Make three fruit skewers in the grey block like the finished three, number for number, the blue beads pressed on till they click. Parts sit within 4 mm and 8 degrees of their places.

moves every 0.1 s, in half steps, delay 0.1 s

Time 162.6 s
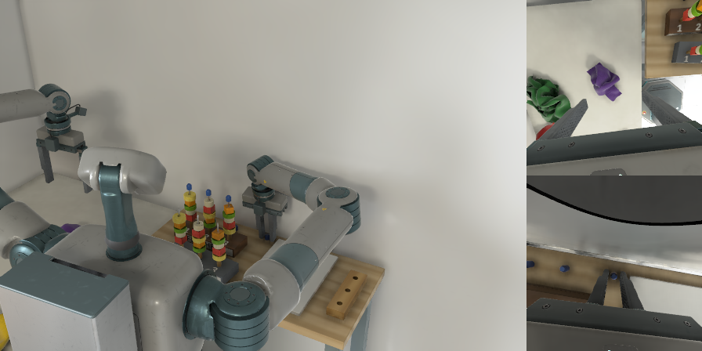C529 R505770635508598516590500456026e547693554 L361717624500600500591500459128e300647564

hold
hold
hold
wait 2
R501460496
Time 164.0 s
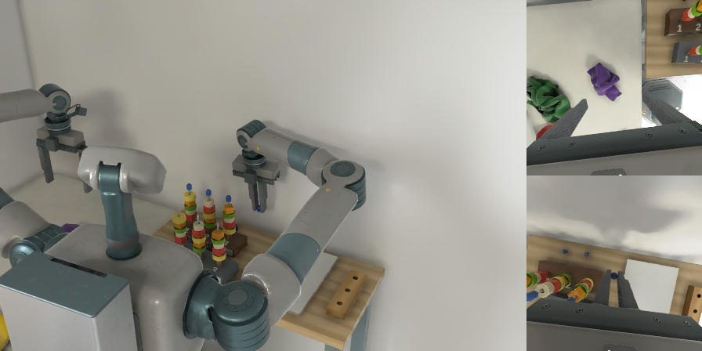C529 R496735624508598516590500456015e548671550 L361717624500600500591500459128e300647564

R426436405
R421454398
R418464395
R418474395
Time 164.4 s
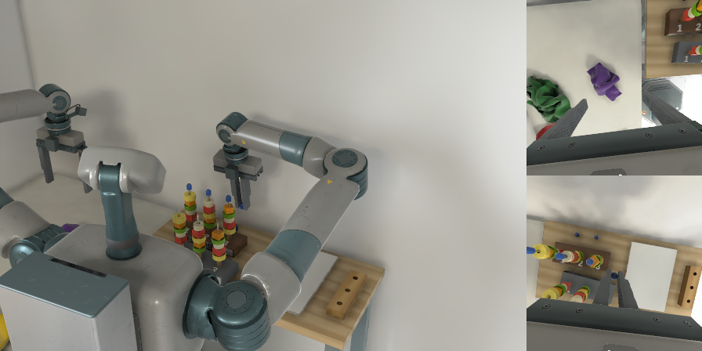C529 R483726608508598516590500456015e548663548 L361717624500600500591500459128e300647564

R423480400e476468502
R437486418
R455490439
R473494464
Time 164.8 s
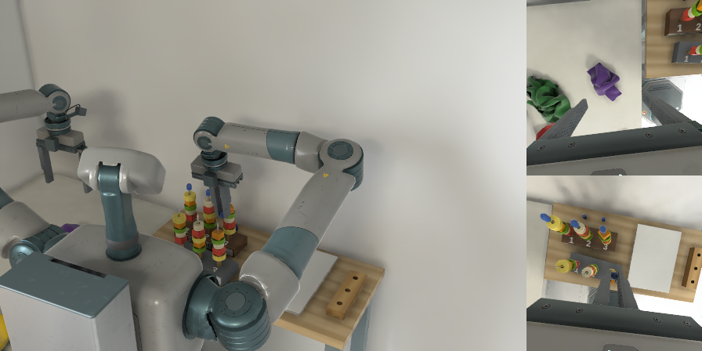C529 R471723593508598516590500456015e544658548 L360717623500600500591500459128e300647564

hold
hold
hold
hold
R499506496
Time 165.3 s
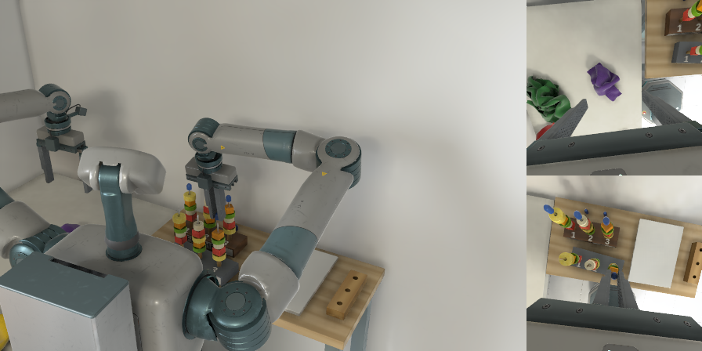C529 R470723592508599515590500456015e544657548 L361717624500600500591500459128e300647564

R499514496
R499520496
R500520498
R500518498
